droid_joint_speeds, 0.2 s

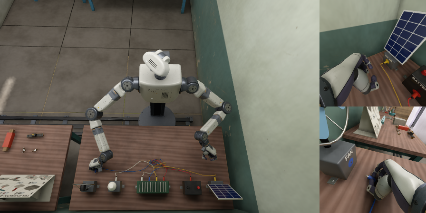R joints 47 52 -68 76 22 -75 142, 615 -497 -1, 45 -4 -89, -10 -99 0, 0, tips 21 35 106, 20 55 108, 7 45 63, -11 44 55, -22 42 51. L joints 28 57 -38 119 13 -94 130, 554 367 147, 56 -12 -82, -20 -98 0, 11, tips 17 -28 106, 18 -66 108, 7 -43 74, -10 -40 66, -22 -39 59. Torso joints 720. Base. Camera 735 -45 1518, -41 3 -91, 1 100 4

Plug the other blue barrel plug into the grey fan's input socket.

[0.00, 0.00, 0.00, 0.01, 0.00, 0.00, 0.00, 1.00, -0.005, -0.040, 0.022, -0.007, 0.039, 0.028, 0.000, 0.000, 0.000, 0.000, 0.000, 0.000, 0.000, 0.000, 0.000, 0.00, 0.00, 0.00, 0.00, 0.00, 0.00, 0.00, 0.88, 0.000, 0.000, 0.000, 0.000, 0.000, 0.000, 0.000, 0.000, 0.000, 0.000, 0.000, 0.000, 0.000, 0.000, 0.000, 0.000, 0.000, 0.000, 0.00]
